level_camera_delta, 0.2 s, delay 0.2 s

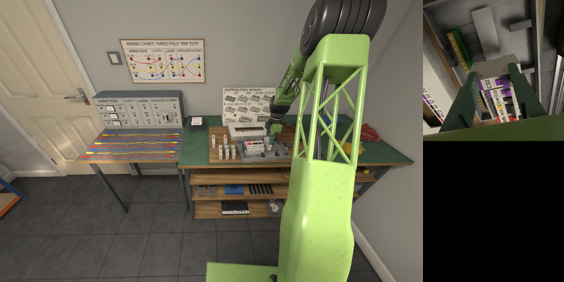R 361 596 759, 0 100 0, 10 0 -99, 44. Base. Head 3 38. Camera 694, 0 62 78, 100 0 0

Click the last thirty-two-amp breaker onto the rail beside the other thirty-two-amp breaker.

R481514498500500500485 B500500500
